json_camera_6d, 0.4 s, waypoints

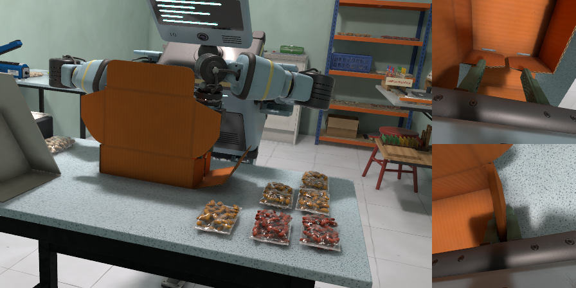R -281 30 1146, -21 94 -26, -96 -15 23, 9. L -30 16 1082, -8 96 27, 36 -22 91, 61. Base. Camera 382, 8 -96 -26
{"right": {"position": [-0.281, 0.030, 1.146], "rotation": [-0.178, -0.295, -0.939, -0.961, -0.151, 0.230], "gripper": 0.009}, "left": {"position": [-0.030, 0.016, 1.082], "rotation": [-0.930, -0.171, 0.325, 0.357, -0.220, 0.908], "gripper": 0.061}, "base": [0.000, 0.000, 0.000]}

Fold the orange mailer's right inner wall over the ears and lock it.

{"right": {"position": [-0.286, 0.060, 1.154], "rotation": [-0.175, -0.279, -0.944, -0.959, -0.167, 0.228], "gripper": 0.008}, "left": {"position": [-0.030, 0.025, 1.084], "rotation": [-0.930, -0.167, 0.328, 0.361, -0.237, 0.902], "gripper": 0.062}, "base": [0.000, 0.000, 0.000]}
